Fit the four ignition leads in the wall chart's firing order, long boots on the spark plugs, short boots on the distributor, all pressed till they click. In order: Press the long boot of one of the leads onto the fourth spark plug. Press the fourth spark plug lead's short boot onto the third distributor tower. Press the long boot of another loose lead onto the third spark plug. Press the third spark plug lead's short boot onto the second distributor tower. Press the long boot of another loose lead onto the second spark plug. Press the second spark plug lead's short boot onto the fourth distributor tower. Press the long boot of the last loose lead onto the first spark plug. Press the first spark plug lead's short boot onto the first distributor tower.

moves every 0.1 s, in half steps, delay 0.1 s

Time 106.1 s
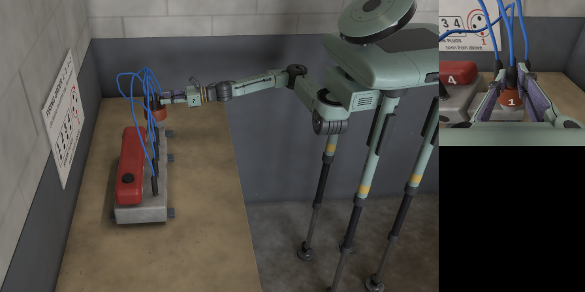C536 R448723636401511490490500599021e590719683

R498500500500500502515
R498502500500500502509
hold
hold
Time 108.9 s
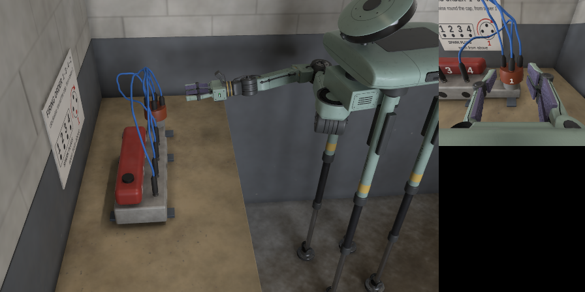C536 R474718638401511490490500599060e616714685

done
